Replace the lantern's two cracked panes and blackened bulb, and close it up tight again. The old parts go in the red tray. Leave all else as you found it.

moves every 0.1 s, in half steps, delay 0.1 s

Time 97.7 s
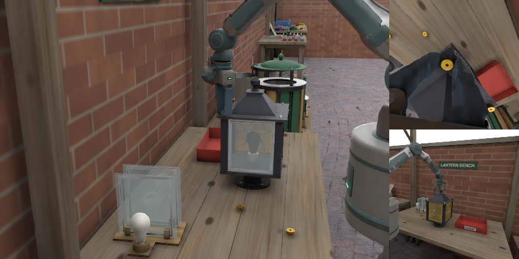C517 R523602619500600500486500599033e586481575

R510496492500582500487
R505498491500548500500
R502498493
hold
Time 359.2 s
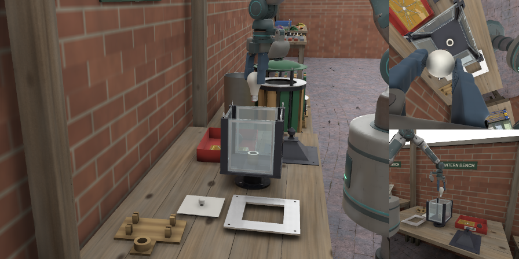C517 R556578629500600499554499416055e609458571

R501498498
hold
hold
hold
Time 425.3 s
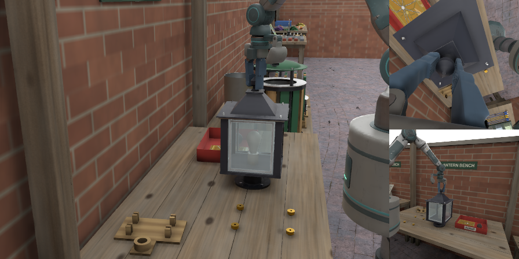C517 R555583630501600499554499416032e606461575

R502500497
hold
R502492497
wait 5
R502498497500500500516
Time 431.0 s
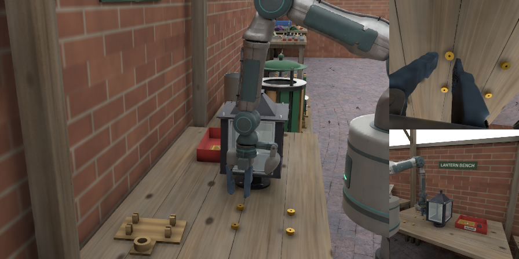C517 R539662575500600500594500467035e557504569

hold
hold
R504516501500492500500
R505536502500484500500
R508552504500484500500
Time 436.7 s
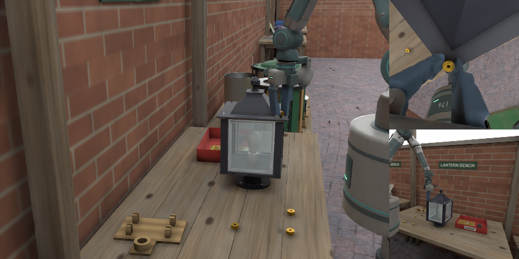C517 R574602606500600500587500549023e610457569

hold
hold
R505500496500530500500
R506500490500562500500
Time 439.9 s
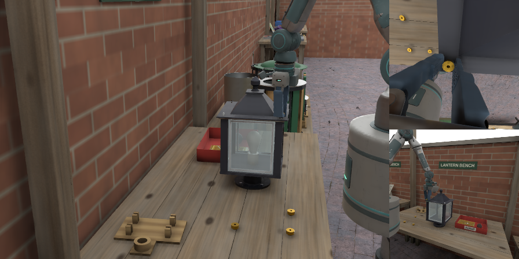C517 R573602607500600500549500587033e609458570

R501498497500504500500
R501496497500496500500
R499496503500470500500
R499496505500440500500
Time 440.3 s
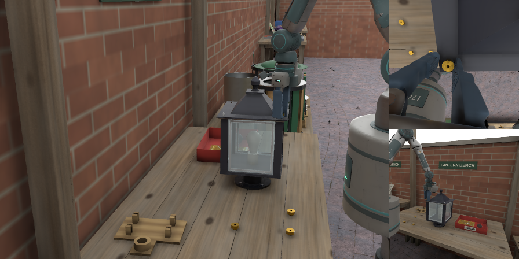C517 R573602607500600500549500587033e609458570

R493498504502410499500
R487498500502388499500
R485498496502378500500
R486498493500376500500
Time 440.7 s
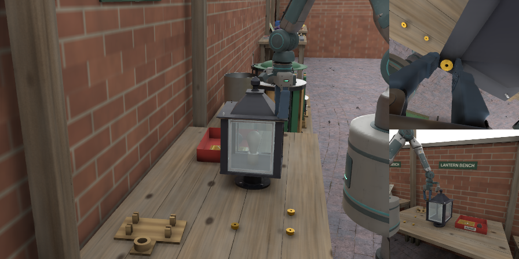C517 R570602608500600500474500597033e608458570

R488498489500376500500
R489498486500376500500
R491498485502376501500
R495498484500376500500
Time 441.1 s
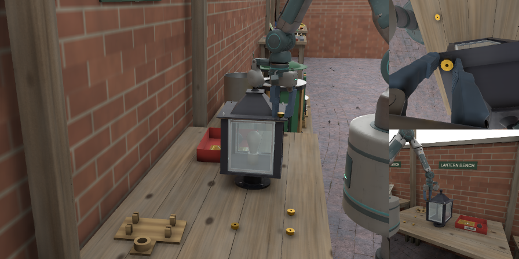C517 R568602606500600500409500542033e607459570

R499496483500374500500
R502496481500374500500
R506498482502376500500
R510498484502376500500
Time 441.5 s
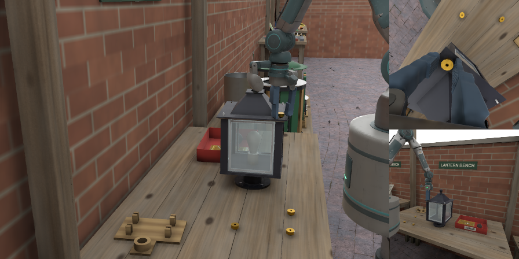C517 R568602603500600500409500457033e607458568

R511498485500376500500
R514498488500376500500
R516498491502376499500
R516498496502376499500
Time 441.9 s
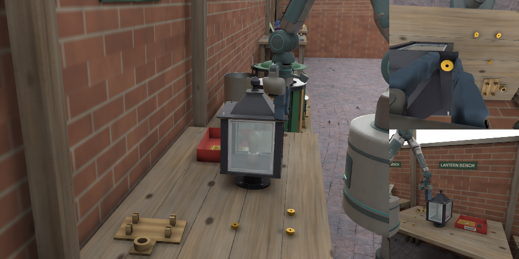C517 R570602601500600500474500403033e608457567

R516498498499376498500
R518498501500376498500
R515498505500374500500
R514498508502374501500
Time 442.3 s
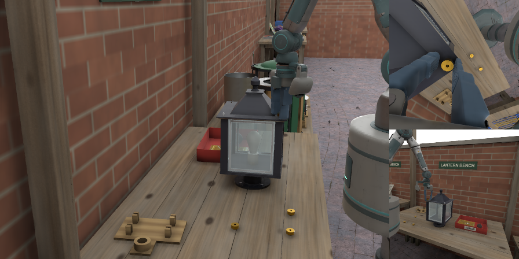C517 R574602601500600500557500418033e609456567

R510498510503376499500
R509496510501376499500
R505498513502376499500
R502498514502378499500
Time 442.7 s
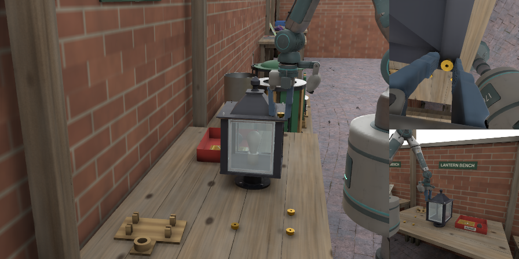C517 R575602604500600500598500480033e610456568

R499498510502394500500
R495498505500418498487
R496498501500452500500
hold
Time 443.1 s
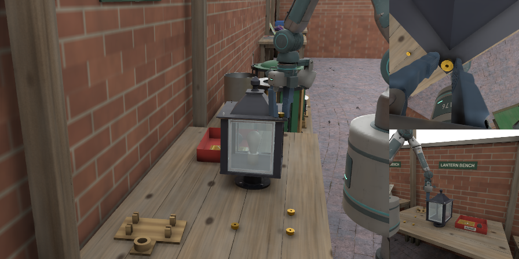C517 R574602606500600500589500546033e610457569

hold
hold
hold
R502496497500500500495
hold
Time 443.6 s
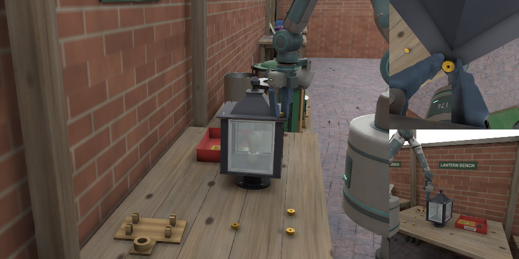C517 R574603606500600500587500549023e610457569

hold
R504494493500530500500
R506494490500562500500
R504494487500594500500
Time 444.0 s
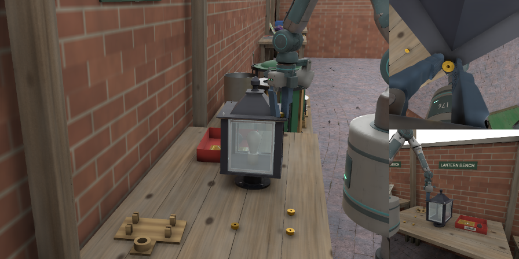C517 R574602605500600500592500538023e610457569

R502496486499612502500
R500496484500622502500
R499496484498624502500
R496496487498624501500
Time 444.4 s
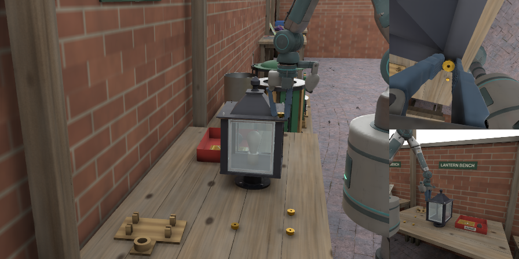C517 R574603603500600501593500462023e610457568

R493496488498624501500
R491496489498626501500
R490496493499626502500
R489496495499624502500
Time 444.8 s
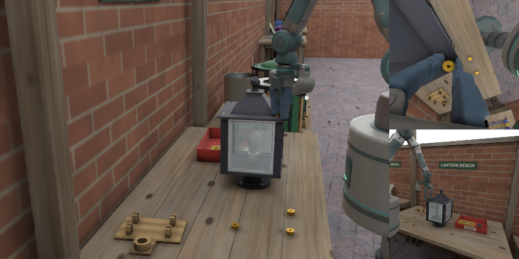C517 R572603602501600501530500405023e608457567

R490496498500624502500
R490496500500624504500
R490496502499624502500
R492496506499626503500
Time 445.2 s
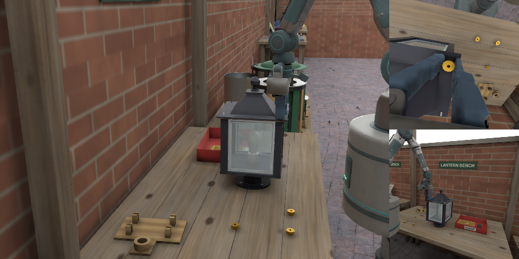C517 R570603602501600500447500415023e607457568

R495496507501626502500
R498496509502624501500
R500496509499624502500
R502496509500626502500
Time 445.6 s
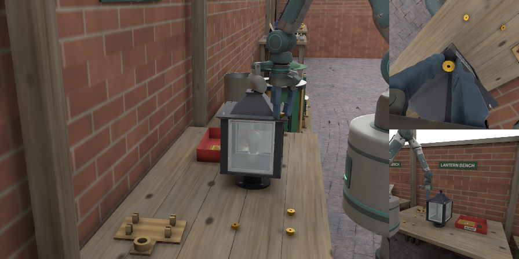C517 R569603603501600500403500476022e607458568

R506496510500626500500
R508496509500624500500
R510496507500624500500
R512496506500624500500
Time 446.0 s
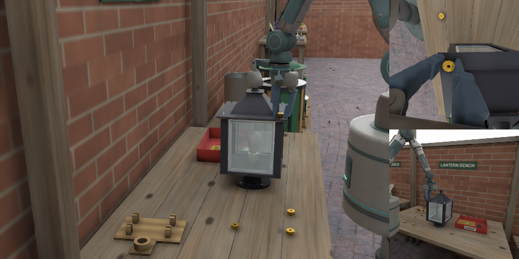C517 R569603606500600499426500567022e607458570

R513496503500624500500
R515496501500624500500
R515496498500620500500
R514496497500604498500
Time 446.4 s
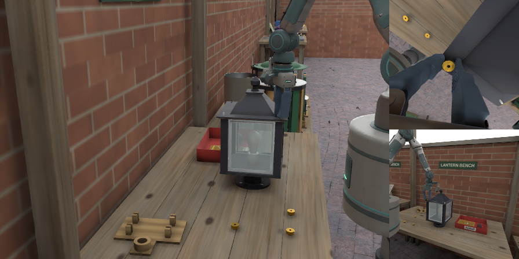C517 R571603607499600500493500600023e608458570

R511496494500582498510
R507496496500548500500
hold
R502496496500502500500
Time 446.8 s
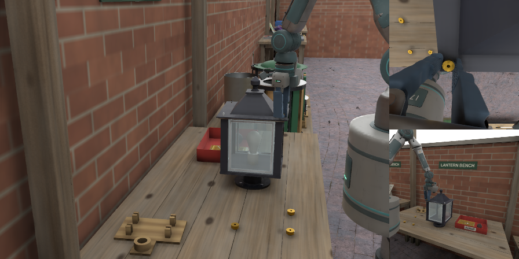C517 R573603607500600500550500587033e609458570

R501498497499494498500
R499498503500470500500
R497498506500442500500
R493498504500410500500
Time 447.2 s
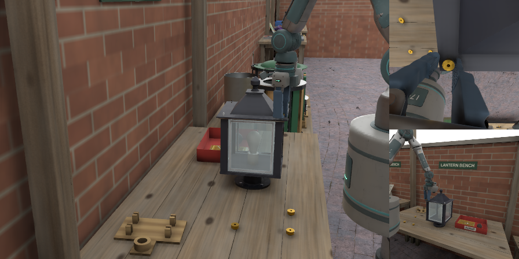C517 R573602607500600500544500590033e609458570

R487498500502388499500
R485496496502378500500
R486496493500376500500
R488498489500376500500
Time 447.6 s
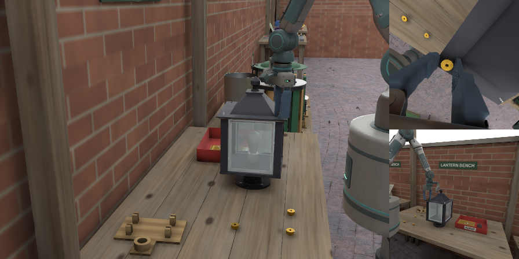C517 R570602608500600500464500593033e608458570

R489498486500374500500
R493498484502374501500
R495496484501376502500
R499498483500376500500
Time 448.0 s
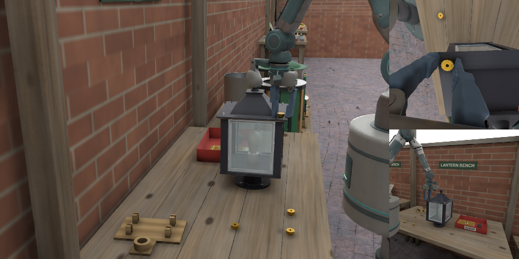C517 R568602605500600500405500532033e607458569

R502498481500376500500
R506498482500376500500
R510496484502376500500
R513496486503376499500
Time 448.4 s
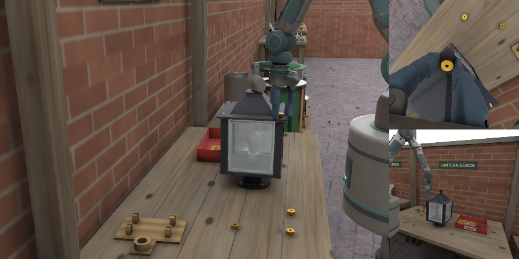C517 R568602602500600500415500448033e607457567

R514498488501376498500
R515498493500376500500
R516498496500376500500
R518496497502376499500
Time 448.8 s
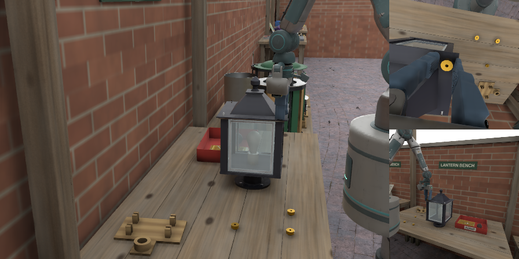C517 R571602601500600500485500401033e609457567

R516498501502374498500
R515498505500374498500
R514498508501376498500
R512496511500376500500
